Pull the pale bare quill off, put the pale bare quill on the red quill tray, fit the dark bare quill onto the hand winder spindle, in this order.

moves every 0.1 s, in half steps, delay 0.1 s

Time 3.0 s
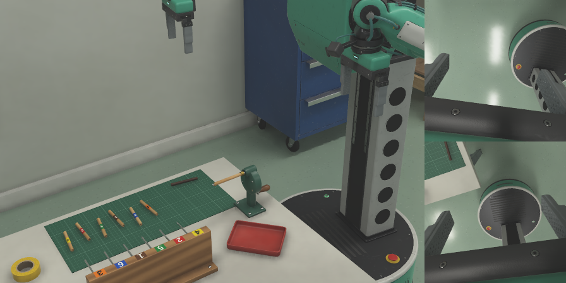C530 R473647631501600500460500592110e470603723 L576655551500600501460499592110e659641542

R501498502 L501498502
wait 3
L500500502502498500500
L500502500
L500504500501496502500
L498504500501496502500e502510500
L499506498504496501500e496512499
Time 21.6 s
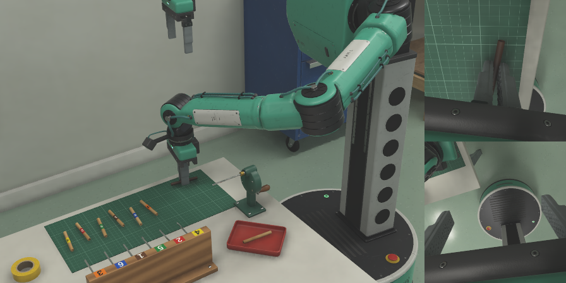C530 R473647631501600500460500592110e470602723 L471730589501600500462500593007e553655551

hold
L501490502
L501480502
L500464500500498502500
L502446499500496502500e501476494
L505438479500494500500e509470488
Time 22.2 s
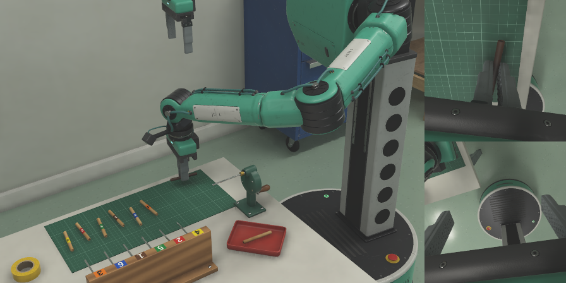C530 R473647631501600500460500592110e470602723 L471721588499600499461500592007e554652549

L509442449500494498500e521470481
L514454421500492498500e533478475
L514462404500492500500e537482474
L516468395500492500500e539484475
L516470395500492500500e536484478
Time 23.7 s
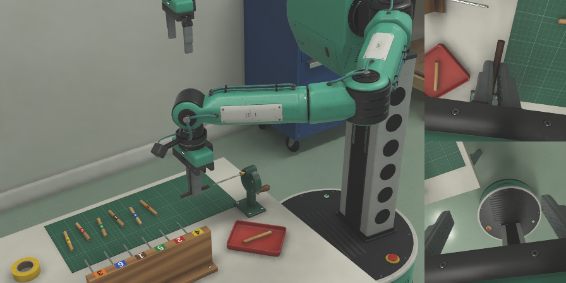C530 R473647631501600500460500592110e470602723 L482703539500600500448500585007e575642537

hold
hold
L503496503
L507496506
L509496506e498492500
L510498509e504496499
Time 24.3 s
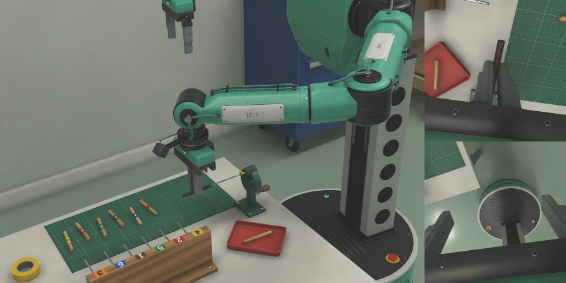C530 R473647631501600500460500592110e470603723 L483703539500600500448500585007e576642536

L510496509e504502499
L512498509e504504499
L510498509
hold
hold
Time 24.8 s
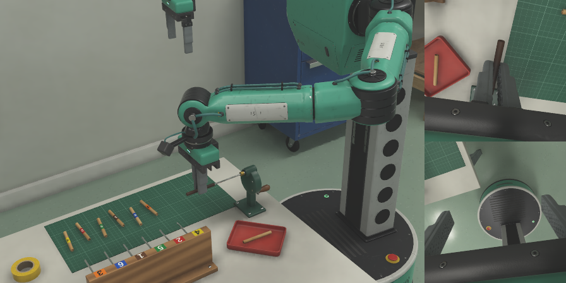C530 R473647631501600500460500592110e470602723 L485703541500600500448500585007e578642536

hold
L509496506
L519496513
L530496520
L537498524
L543496527
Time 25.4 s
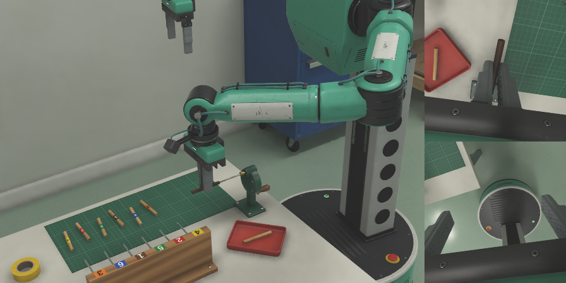C530 R473647631501600500460500592110e470602723 L490703544499600499448500585007e583642534

L541496527502500499500
L539496524
L539496524e524496494
L532496520e516492496
L523496516
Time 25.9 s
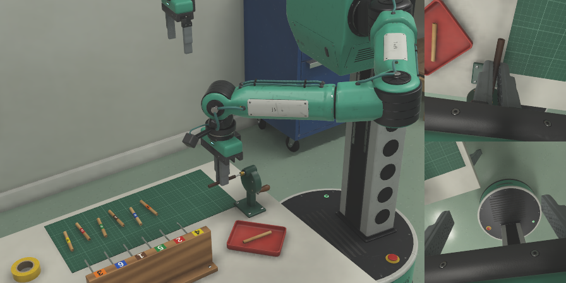C530 R473647631501600500460500592110e470603723 L499703549499600500448500585007e590641532

L516496510
L510496509
L507496506
hold
hold
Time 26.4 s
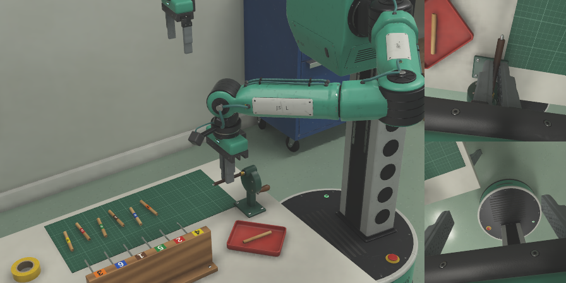C530 R473647631501600500460500592110e470603723 L501703550500600500447500585007e592641532

hold
L503496503500500500500
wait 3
L503496503500500500538
hold
hold
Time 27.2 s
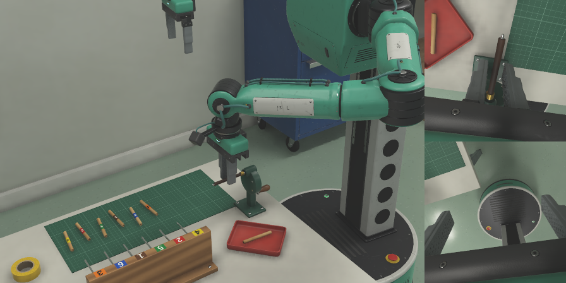C530 R474647631501600500460500592110e470603723 L501703551499600501447499585045e592641532

hold
L500494502
L501484502
L501464502498502500500
L498438501
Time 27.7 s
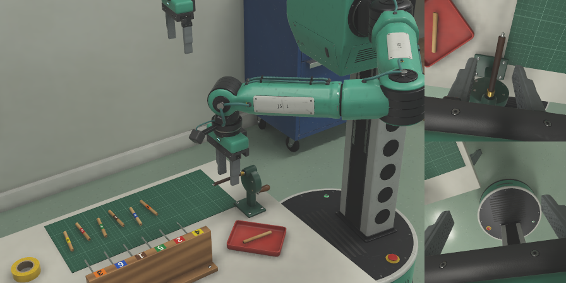C530 R473647631501600500460500592110e470603723 L501700550500600500448500585045e592640532

L490416498
L480408489
L475414485
L476430488e467474508
L484454492e478476507
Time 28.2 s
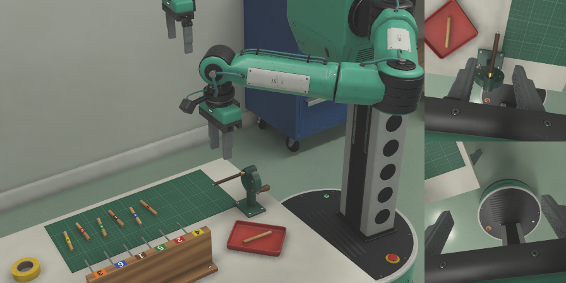C530 R473647631501600500460500592110e470603723 L496679548500600500448499586045e588633533

L491472496e480486505
L496484499
hold
hold
hold
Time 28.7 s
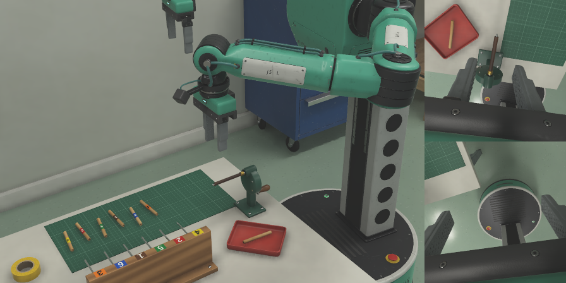C530 R473647631501600500460500592110e470603723 L495675547500600500448499585045e586631533

hold
hold
hold
hold
hold
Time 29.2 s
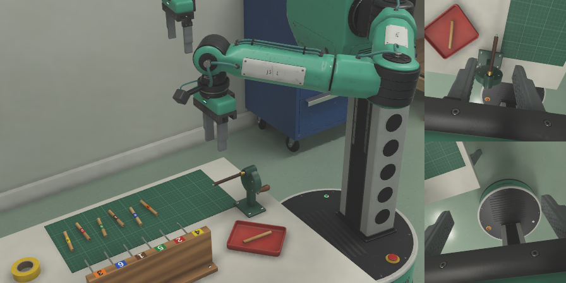C530 R473647631501600500460500592110e470603723 L495675547500600500448500585045e586631533

hold
hold
hold
hold
hold
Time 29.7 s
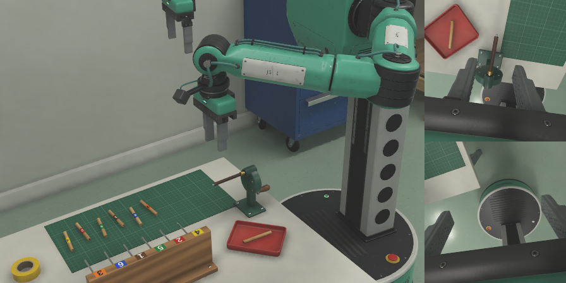C530 R473647631501600500460500592110e470603723 L495675547500600500448500585045e586631533

done
